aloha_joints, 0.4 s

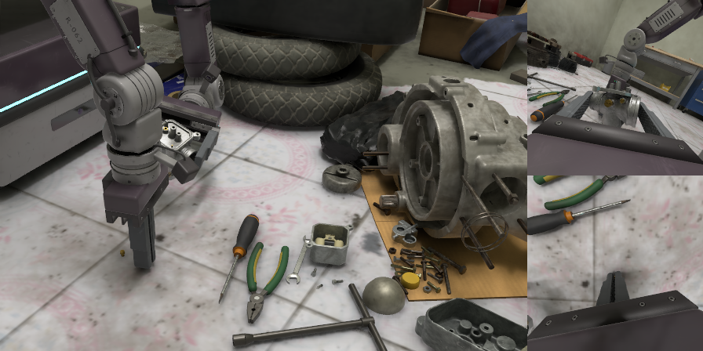R joints 1 91 55 0 34 -17, 515 -194 19, 0 0 -100, 28 -96 0, 4. L joints -1 117 55 111 90 20, 462 -60 117, 35 -93 5, -92 -34 21, 94. Torso joints 41. Camera 986 -717 598, -40 75 -53, 87 49 3
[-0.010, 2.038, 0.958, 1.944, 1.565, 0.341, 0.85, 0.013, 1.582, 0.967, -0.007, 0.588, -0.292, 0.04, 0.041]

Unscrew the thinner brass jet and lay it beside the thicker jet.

[-0.010, 2.036, 0.960, 1.944, 1.567, 0.340, 0.76, 0.013, 1.584, 0.963, -0.007, 0.591, -0.293, 0.17, 0.041]
